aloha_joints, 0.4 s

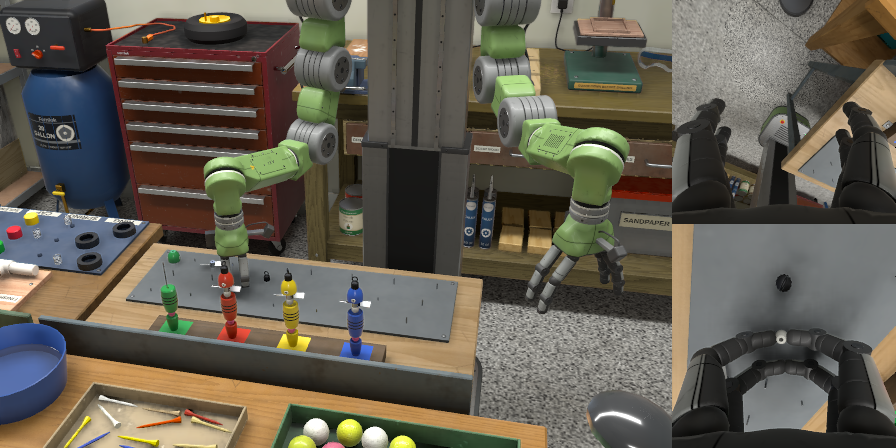R joints 19 -2 9 96 134 128 90, 418 -315 2, 0 0 -100, 91 42 0, 8, tips 18 -14 130, 18 10 130, -18 7 129, -18 -5 130. L joints 20 5 63 40 127 138 -130, 538 365 162, 0 0 -100, 53 -85 -1, 126, tips 18 74 147, 18 -74 147, -18 -74 147, -18 74 147. Torso joints 825. Base. Camera 1589 222 871, -84 -22 -50, -24 97 -2
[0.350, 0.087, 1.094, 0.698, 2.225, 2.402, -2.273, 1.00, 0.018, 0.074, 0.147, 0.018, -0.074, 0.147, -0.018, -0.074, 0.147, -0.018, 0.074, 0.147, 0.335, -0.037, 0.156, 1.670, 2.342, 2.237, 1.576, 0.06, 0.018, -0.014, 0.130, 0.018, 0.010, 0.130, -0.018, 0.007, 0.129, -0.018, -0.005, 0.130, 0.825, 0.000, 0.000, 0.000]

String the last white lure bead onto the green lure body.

[0.350, 0.089, 1.092, 0.698, 2.225, 2.401, -2.272, 1.00, 0.018, 0.074, 0.147, 0.018, -0.074, 0.147, -0.018, -0.074, 0.147, -0.018, 0.074, 0.147, 0.329, 0.018, 0.339, 1.613, 2.093, 2.581, 1.209, 0.00, 0.019, -0.008, 0.128, 0.018, 0.000, 0.126, -0.018, -0.001, 0.126, -0.018, 0.003, 0.126, 0.825, 0.000, 0.000, 0.000]
